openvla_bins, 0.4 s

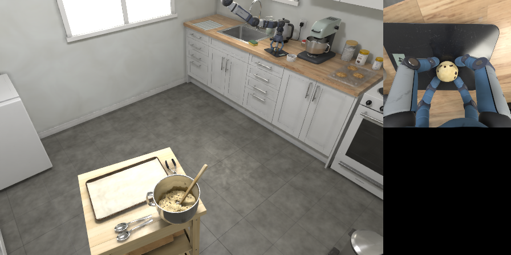R 863 -803 2721, 0 78 62, 35 -58 73, 49, tips 0 -33 147, 32 0 147, 0 33 147, -33 0 146. Base. Camera 2022, 0 -78 -62

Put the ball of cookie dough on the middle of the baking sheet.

128 105 109 128 128 128 107 128 123 128 134 128 128 128 133 128 122 128 128 128 128 128
